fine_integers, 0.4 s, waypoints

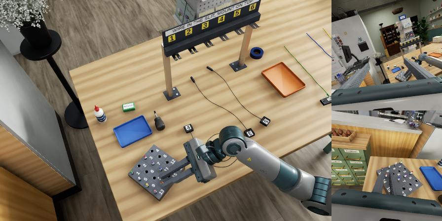R 651 -51 856, 56 62 -55, 74 -67 -1, 19. L 500 246 1203, 70 -71 -7, -71 -68 -19, 128. Camera 452 159 1732, 32 -43 -85, -86 -51 -7
65076,-5088,85647,-22579,-9990,-12084,1858,49952,24622,120270,17981,-9637,18128,12800

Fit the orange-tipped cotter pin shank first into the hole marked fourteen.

62174,-8298,91446,-22611,-10099,-12148,6305,49947,24536,120286,17981,-9651,18136,12800
